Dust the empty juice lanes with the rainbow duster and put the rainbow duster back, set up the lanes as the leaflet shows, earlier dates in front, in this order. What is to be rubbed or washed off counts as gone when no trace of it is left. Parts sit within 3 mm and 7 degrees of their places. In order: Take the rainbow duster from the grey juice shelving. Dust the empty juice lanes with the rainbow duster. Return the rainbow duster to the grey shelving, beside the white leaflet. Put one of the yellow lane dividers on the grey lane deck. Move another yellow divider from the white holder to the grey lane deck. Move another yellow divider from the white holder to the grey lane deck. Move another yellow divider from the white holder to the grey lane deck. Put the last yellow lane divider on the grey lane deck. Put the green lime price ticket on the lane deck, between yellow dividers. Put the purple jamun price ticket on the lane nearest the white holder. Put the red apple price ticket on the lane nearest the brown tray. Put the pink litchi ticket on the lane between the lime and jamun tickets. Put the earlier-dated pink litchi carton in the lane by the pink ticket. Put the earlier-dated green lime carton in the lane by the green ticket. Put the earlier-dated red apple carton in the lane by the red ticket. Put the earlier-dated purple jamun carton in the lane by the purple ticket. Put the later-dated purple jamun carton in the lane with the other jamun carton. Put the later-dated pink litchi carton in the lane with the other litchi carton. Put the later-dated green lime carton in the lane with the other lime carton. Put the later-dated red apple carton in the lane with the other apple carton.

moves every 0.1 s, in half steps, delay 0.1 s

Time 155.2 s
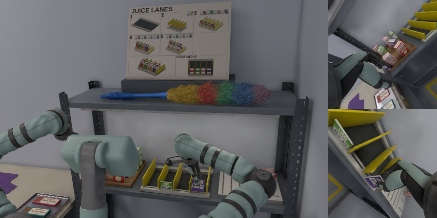C517 R527646486525593474525519595000t512531604i518542606m503545605e568614430 L412613487500600500477500403048t512491604i517430605m504430605e341597439

R498500499508514492500
R500502502505508495500
R503504505502502500500
R504506507501500504500
R504506507
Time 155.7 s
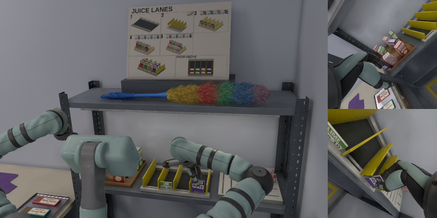C517 R527648488528593477535512593000t512531604i518542606m503545605e567613431 L411613487500600500477500403048t512491604i517430605m504430605e341597439

R503506505
R500504502
R500502502
R500502502502500500500e498516507
R499502496507500496500
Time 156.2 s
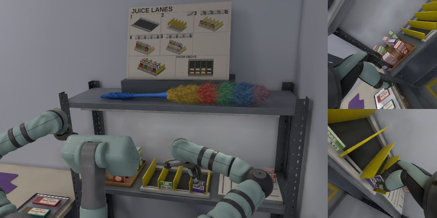C517 R528650490526594478535513593000t512531604i518542606m503545605e567615432 L411613487500600500477500403048t512491604i517430605m504430605e341597439

R500500490515500492500
R501500489517500492500
R501500489516500490500
R498504490512500491500
R494506493508500492500
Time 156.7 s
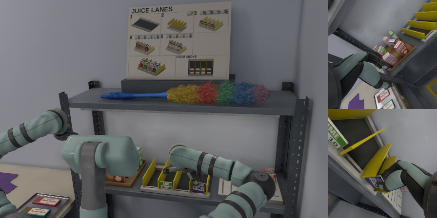C517 R528651489533594489535499594000t512531604i518542605m503545605e568617430 L411613486500600500477500403048t512491604i517430605m504430605e341597439

R495508495506500490500
R495508495506500490500
hold
hold
hold
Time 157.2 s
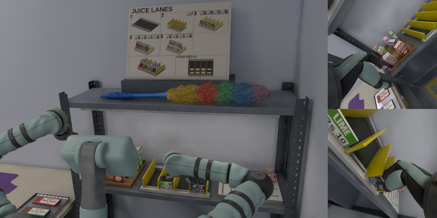C517 R527653488540592494534491593000t513531604i518542606m503545605e567617432 L411613487500600500477500403048t512491604i517430605m504430605e341597439

hold
R500498498502498500500t502509497i499497498
Rt501503499i500499499m500499499
R501498498500500500500t500499500i500501500m500501500
Rt500499500i500502501m500502500
R500498498t500499500i500503501m500503500
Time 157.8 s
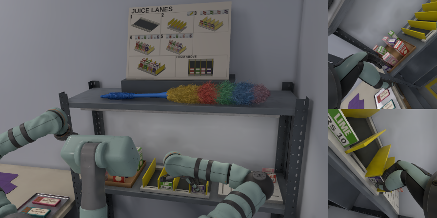C517 R527653488540592495534490594001t512530604i518542605m503545605e567617431 L411613487500600500477500403048t512491604i517430605m504430605e341597439

Rt500498500i500505501m500503500
Rt501495500i500508500m500506500
Rt501493500i500513500m500507500
Rt501496500i500511500
Rt500499500i500506499
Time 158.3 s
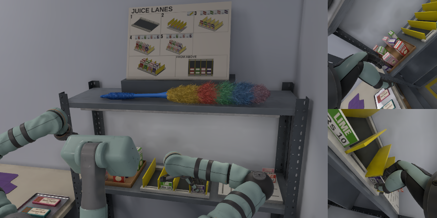C517 R527653488540592495534490594012t513525604i518549606m503551605e567617432 L412613487500600500477500403048t512491604i517430605m504430605e341597439

R500494498t500501500
R500478498i500499499
R501460498t500501500
R510458500
R524466504
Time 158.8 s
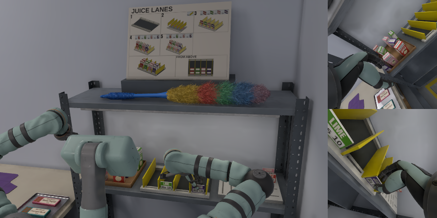C517 R527649488540592495534490594018t513524604i518554605m503554605e567615431 L412613487500600500477500403048t512491604i517430605m504430605e341597439

R535472510498498500500
R547478513496498501500
R560484516497498503500e520524481
R571486520497498503500e521528478
R583490521496498501500
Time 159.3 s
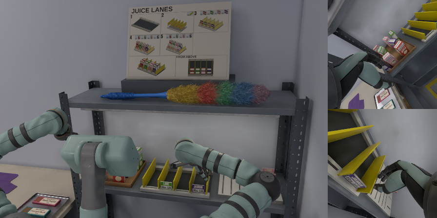C517 R538643492538592493533493594017t513524604i518554605m503554605e571616426 L411613487500600500477500403048t512491604i517430605m504430605e341597439

R592492521496498501500
R595496520496498501500
R598498521496496501500
R599500519498496500500
R599502517498496500500
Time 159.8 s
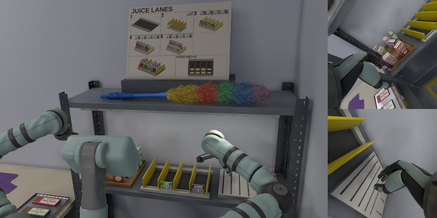C517 R564642498537592489530499595017t513524604i518554605m503554605e577620418 L412613486500600500477500403048t512491604i517430605m504430605e341597439

R600504512498494500500
R599506511500494500500
R595506510502496500500
R589508509502496500500
R576508506502496500500
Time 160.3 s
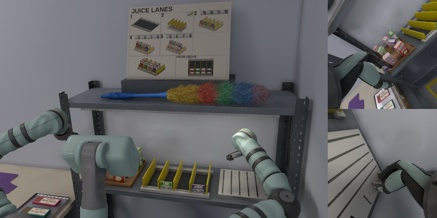C517 R592644502536593489526501597017t513524604i518554605m503554605e580623414 L412613486500600500477500403048t512491604i517430605m504430605e341597439

R554506503502496500500
R529500499
hold
hold
hold
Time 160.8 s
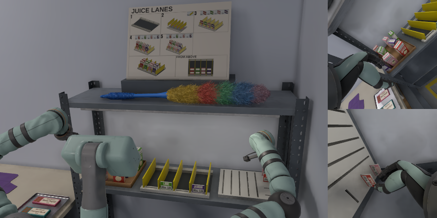C517 R605645503536593491524500597017t513524604i518554605m503554605e580624414 L412613487500600500477500403048t512491604i517430605m504430605e341597439

hold
hold
R496498499
hold
hold
hold
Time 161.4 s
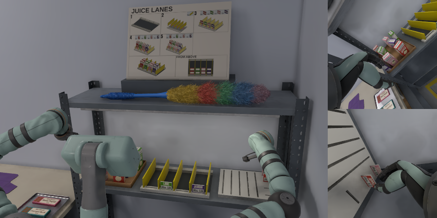C517 R605646504536593491524500597017t513524604i518554605m503554605e580624414 L412613487500600500477500403048t512491604i517430605m504430605e341597439

R497510497
R497524497
R500528498
R500526498
R497514497
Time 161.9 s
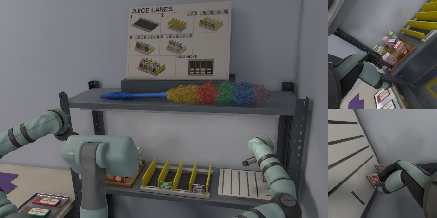C517 R605651504536593491524500597017t513524604i518554605m503554605e580626413 L412613487500600500477500403048t512491604i517430605m504430605e341597439

R497502497
hold
Rt500503500i500498500m500498500
Rt500505500i500496500m500496500
Ri500496500m500496500
Rt500505500i500495500m500496500
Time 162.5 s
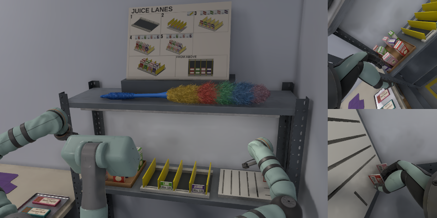C517 R604653504536593491524500597014t513526605i518553605m503553605e580627413 L412613487500600500477500403048t512491604i517430605m504430605e341597439

Rt500504500i500495500m500496500
Rt500504500i500495500m500496500
Rt500504500i500495500m500495500
Rt500505500i500495500m500495500
Rt499500500i500500499m500495500
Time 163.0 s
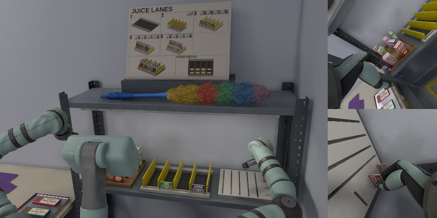C517 R604653504536593491524500597002t513532605i518546606m503547605e580627413 L412613487500600500477500403048t512491604i517430605m504430605e341597439

Rt500505498i500497498m500500499
Rt501509496i499495497m500499498
Rt501514495i499493498m500499498
Rt501512496
Rm500497498
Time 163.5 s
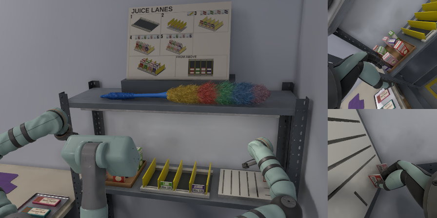C517 R604653504536593491524500597000t513533604i518545605m503546605e580627413 L412613487500600500477500403048t512491604i517430605m504430605e341597439

Rt501510496
hold
hold
hold
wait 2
R499496496
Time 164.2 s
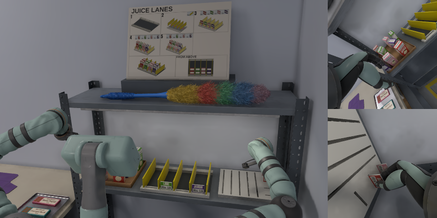C517 R604653504536593491524500597000t513533604i518545606m503546604e580627413 L412613487500600500477500403048t512491604i517430605m504430605e341597439

hold
hold
R500480498
R497464497
R482462494
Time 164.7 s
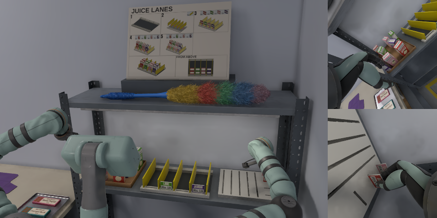C517 R604651504536593491524500597000t513533604i518545606m503546604e580626413 L412613487500600500477500403048t512491604i517430605m504430605e341597439

R465466492498498500500
R444470489
R427470487499498502500
R412472487497496503500
R404474485497496503500
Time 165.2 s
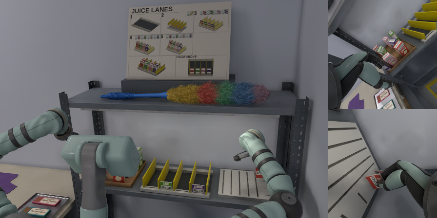C517 R593643502535593491522501597000t513533604i517545606m503546604e580623413 L412613487500600500477500403048t512491604i517430605m504430605e341597439

R399476484497498505500
R399478484497498505500
R397480484497498505500
R397482482497498505500i500492497m501497500
R399482482497498503500
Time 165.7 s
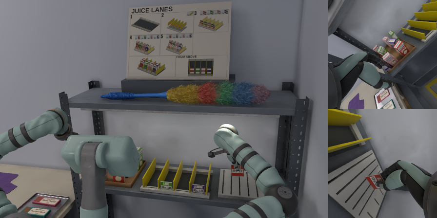C517 R566637498533594489519504598000t513533604i518545606m503546604e578620417 L412613487500600500477500403048t512491604i517430605m504430605e341597439

R397484482497498503500
R397486484497498505500
R398488486495498505500
R398490488495500503500
R397492490495500503500
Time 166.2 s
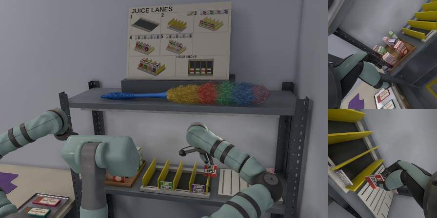C517 R537634493531594487517508598000t513533604i519545606m504546606e571614426 L412613487500600500477500403048t512491604i517430605m504430605e341597439

R397494490493500506500
R399496492493502506500m500496498
R399498492493502504500
R399502492495502503500
R402510495495502503500e429490544
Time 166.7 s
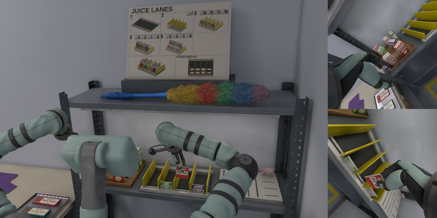C517 R509634491528594481519514597000t513533604i519545606m504546606e555604439 L411613487500600500477500403048t512491604i517430605m504430605e341597439

R405518499495504503500e424498543
R412524501495504503500e425504539
R423526505497504503500e430510534
R443528510499504502500t502510497m500496498e447522527
R463526517498502500500
